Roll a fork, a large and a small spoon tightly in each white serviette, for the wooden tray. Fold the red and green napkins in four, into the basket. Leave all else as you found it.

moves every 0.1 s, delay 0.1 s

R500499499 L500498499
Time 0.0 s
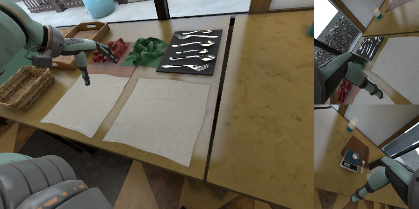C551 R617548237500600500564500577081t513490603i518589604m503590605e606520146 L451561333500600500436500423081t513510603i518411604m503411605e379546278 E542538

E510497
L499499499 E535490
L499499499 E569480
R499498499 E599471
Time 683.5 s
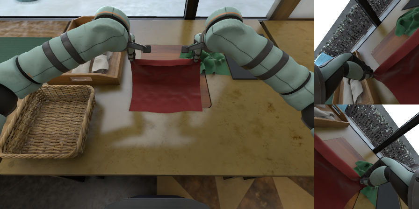C558 R539593357500600507500493600000t511530606i515540604m505540606e598572289 L483593357500600507501507400000t513467605i519459605m505461606e419564293 E500543

hold
R501500492497500500500 L500499492497500500500
R502501485494500500500 L501500485494500500500
R503500483493500500500 L501500483493500500500
R503501483493500500500t503519493 L501501483493500500500
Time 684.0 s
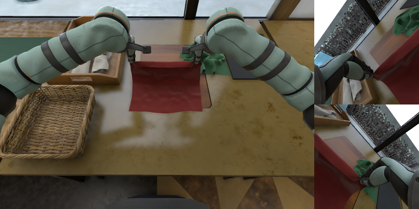C558 R539594353500600502500498600000t511530606i515540604m505540606e600571289 L483594353500600501501501400000t513467605i519459605m505461606e419564292 E500543

R502503484494500500500 L500503484493500500500
R501504485494500500500 L500504485493500500500
R500504486493500500500 L500505486494500500500
R500504486493500500500 L500505486494500500500
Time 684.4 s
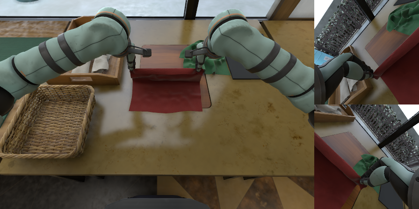C558 R540596346500600492500508600000t511530605i515540604m505540606e602571288 L483596346500600491501491400000t513466605i519459605m505461606e418563292 E500543

R500504486494500500500 L499505486494500500500
R500505486494500500500 L499505486494500500500
R499506487493500500500 L500505486493500500500
R499506487493500500500 L500506487492500500500
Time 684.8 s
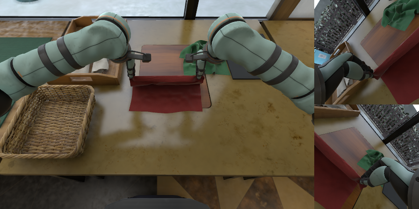C558 R540599340500598483500517598000t511530605i515540604m505540606e603571287 L483599340500598482501482402000t513466605i519459605m505461606e417564292 E500543

R500506487493500500500 L500507487492500500500
R500507487492500500500e498503500 L500507487492500500500
R500507487492500500500e498504500 L500506487492500500500
R500506487492500500500 L499506487493500500500
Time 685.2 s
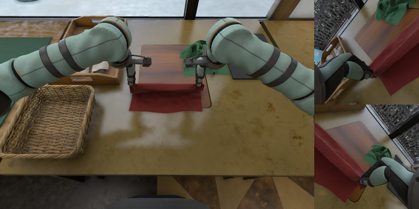C558 R540602335500596471500529596000t511530605i515540604m505540606e603571287 L484602334500595470501470405000t513466605i519459605m505461606e417564291 E500543

R500506488493500500500 L499506489493500500500
R500505490494500500500 L500505490493500500500
R500505491494500500500 L500505491494500500500
R500505491494500500500 L500505491494500500500
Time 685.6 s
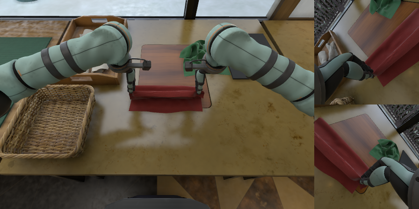C558 R540605330500592462500538592000t511530605i515540604m505540606e603571287 L484605329500592460501460408000t513466605i519459605m505461606e417564291 E500543

R500505491493500500500 L500505491494500500500
R500504491494500500500 L500504491494500500500
R500502494497500500500 L500502494
hold
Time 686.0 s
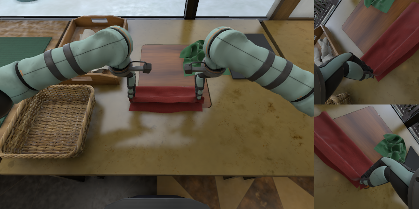C558 R540608326500589454500546589000t511530605i515540604m505540606e604571287 L484608326500588453501453412000t513466605i519459605m505461606e417565291 E500543

hold
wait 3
L499499500
hold
hold
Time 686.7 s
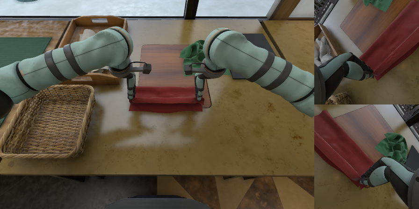C558 R540608326500589454500546589000t511530605i515540604m505540606e604571287 L483608326500588453501453412000t513466605i519459605m505461606e417565291 E500543

hold
R499503498502500500500 L500503498502500500500
R499508497504500500500 L500508497504500500500
R500510497504500500500 L500510496504500500500
R500509497505500500500 L500509496505500500500e499514494
